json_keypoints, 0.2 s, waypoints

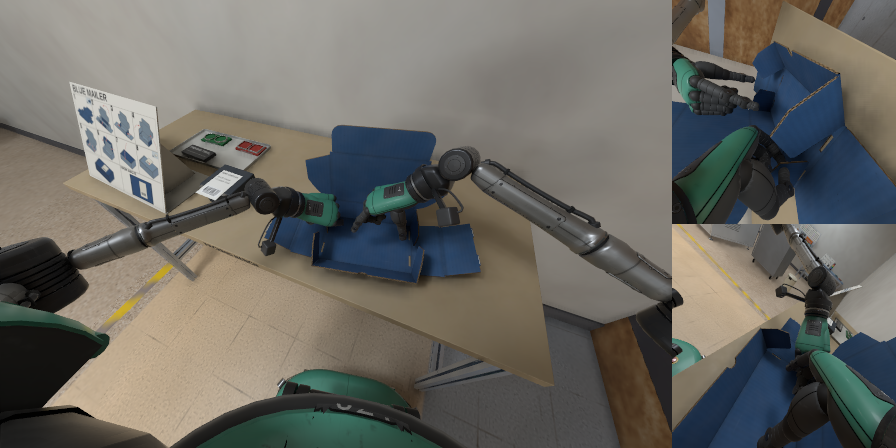R 450 -17 895, 0 2 -100, 3 100 2, 69, tips 16 -12 123, 15 101 125, 6 43 74, -10 40 66, -22 39 59. L 511 113 838, 56 -2 -83, 1 100 -1, 0, tips 18 -39 106, 19 -53 108, 7 -45 63, -10 -43 56, -22 -42 51. Base. Head 10 45. Camera 124 15 1309, 62 12 -77, 17 -98 -2
{"right": {"points": [450.0, -19.3, 1014.5, 448.7, -61.1, 893.6, 451.1, 27.6, 895.5], "thumb": [16.1, -11.6, 123.2], "index": [15.0, 100.9, 125.0], "middle": [6.1, 43.4, 74.0], "ring": [-9.8, 40.3, 65.7], "little": [-21.6, 38.7, 59.3]}, "left": {"points": [444.1, 115.3, 937.1, 511.2, 123.4, 837.5, 511.1, 103.4, 837.7], "thumb": [17.7, -39.1, 105.5], "index": [18.9, -52.9, 108.4], "middle": [6.5, -44.6, 62.6], "ring": [-10.0, -43.2, 55.9], "little": [-22.0, -42.2, 50.6]}, "base": [0.0, 0.0, 0.000], "head": [0.176, 0.780]}

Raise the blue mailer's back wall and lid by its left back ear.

{"right": {"points": [445.3, -62.4, 1030.1, 437.9, -90.7, 905.3, 441.4, -1.3, 917.5], "thumb": [15.8, -11.3, 123.3], "index": [14.8, 104.5, 123.8], "middle": [6.1, 44.3, 73.3], "ring": [-9.6, 40.5, 66.3], "little": [-21.4, 38.6, 59.3]}, "left": {"points": [445.2, 115.5, 932.2, 510.8, 123.6, 831.6, 510.6, 103.6, 831.8], "thumb": [19.9, -56.2, 96.0], "index": [23.8, -33.2, 91.5], "middle": [6.5, -44.3, 63.5], "ring": [-10.2, -42.6, 55.8], "little": [-21.1, -40.8, 51.8]}, "base": [-0.2, 0.6, 0.000]}
